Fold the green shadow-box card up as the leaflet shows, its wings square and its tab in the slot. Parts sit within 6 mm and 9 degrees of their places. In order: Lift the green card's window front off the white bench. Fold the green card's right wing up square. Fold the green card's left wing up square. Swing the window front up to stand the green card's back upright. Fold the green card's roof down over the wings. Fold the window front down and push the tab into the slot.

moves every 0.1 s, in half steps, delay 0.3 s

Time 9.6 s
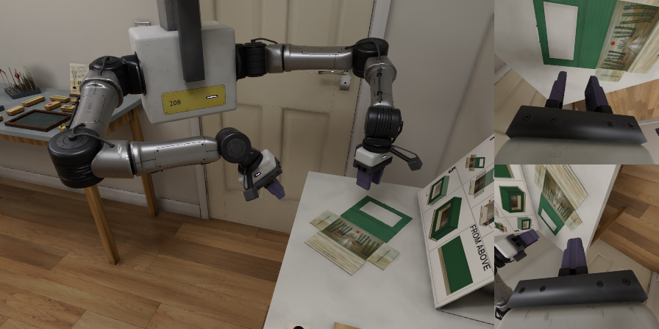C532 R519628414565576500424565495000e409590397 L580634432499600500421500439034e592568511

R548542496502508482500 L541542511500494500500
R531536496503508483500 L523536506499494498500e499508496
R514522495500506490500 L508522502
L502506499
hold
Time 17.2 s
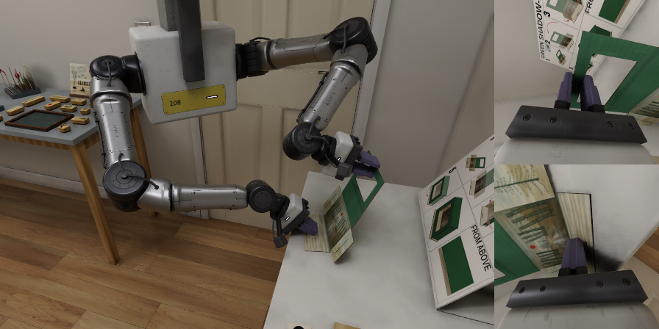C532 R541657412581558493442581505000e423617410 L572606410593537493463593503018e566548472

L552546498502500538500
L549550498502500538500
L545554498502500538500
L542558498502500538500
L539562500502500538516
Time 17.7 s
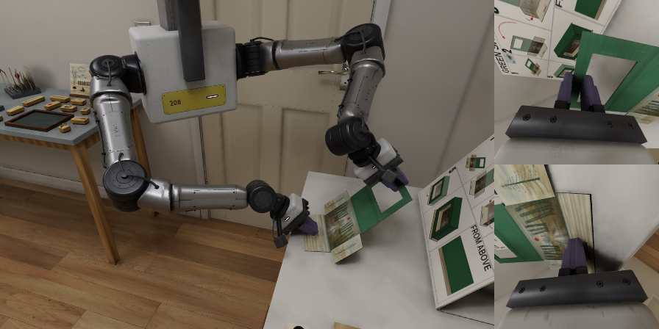C532 R541657412581558494442581505000e423617410 L588617408573568495432573506018e576554482

L533564499502500538500
L529562500502500535500e504538499
L516540501500500522500
L504514502
hold
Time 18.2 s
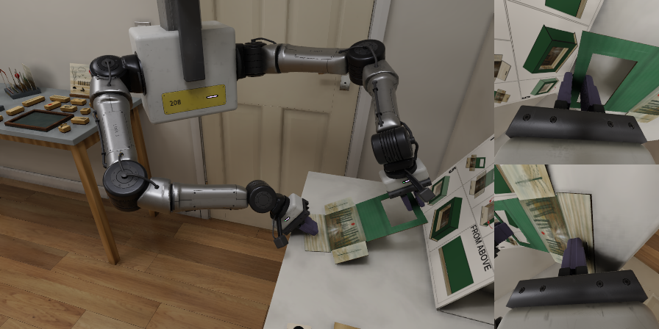C532 R541657412581558494442581504000e423616410 L599633408545589497411545507020e581565486

L496496501
L489480502
L482462502
L479452505
L476450504
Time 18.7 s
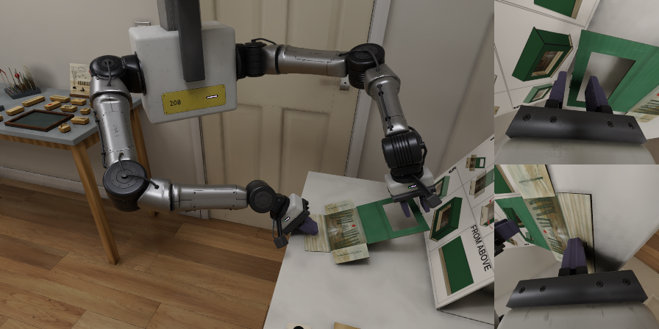C532 R541657412581558494442581504000e423617410 L600635407539592497408539507034e581567486

L485468503
hold
hold
hold
hold
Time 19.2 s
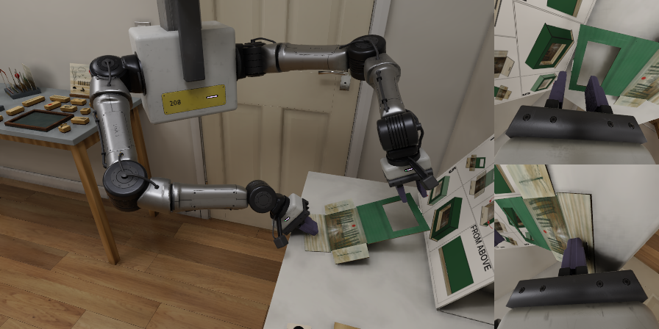C532 R541657412581558494442581504000e423617410 L596624408539592497408539507034e582562488

L498502504
L496504505
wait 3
L475508481501500512495
L447516459503502522500e474514455
L432526443503502525500e462518441
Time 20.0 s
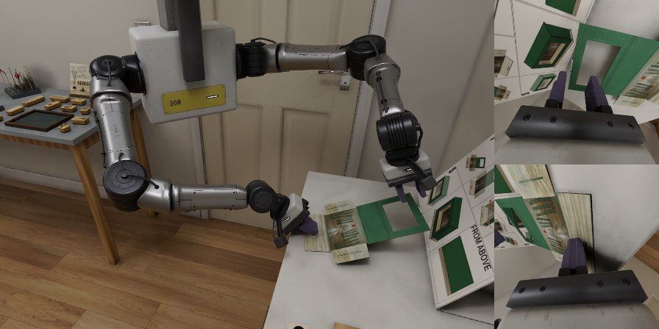C532 R541657412581558494442581504000e423617410 L596625408539592497408539507034e582562488

L430532437500500522500
L429540435501500519495
L429546435502500520500
L433554437502500520495
L437560444501500519500
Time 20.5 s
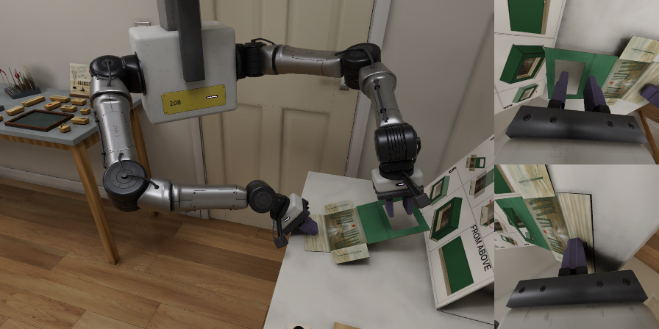C532 R541657412581558494442581504000e423617410 L583629396524597498403524508029e575566477

L439568454501500519495
L443574464501500519500
L461572478501500512496
L483562492
L496532505500500500497
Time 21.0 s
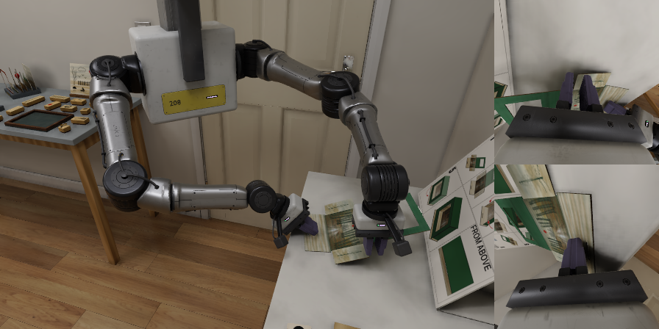C532 R541657412581558494442581504000e423617410 L565644380505600500400505508014e556581460

L495500513e526486513
L493476515499500498497
L489468515
L486466519
L489468527
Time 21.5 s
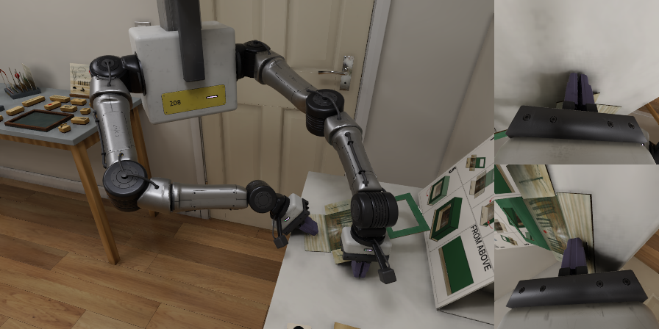C532 R541657412581558494442581504000e423617410 L559656378499600501400499508003e549589456

L492474535
L490482538501500502500
L475492541501500509500
L459504543502500518500e533494526
L461510542503500522500
